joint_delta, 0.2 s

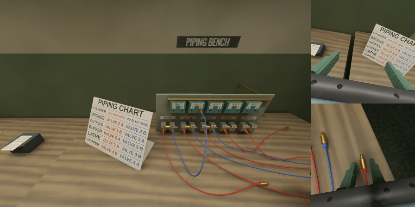R joints 72 90 -77 96 58 -77 116, 334 -686 883, -9 -49 -87, -99 17 0, 30. L joints 81 129 -45 123 120 -41 -5, 360 516 1251, 83 -9 -55, -11 -99 0, 110. Torso joints 461. Base. Camera 169 0 1404, 87 0 -49, 0 -100 0

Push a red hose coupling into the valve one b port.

R487489493490492519509500
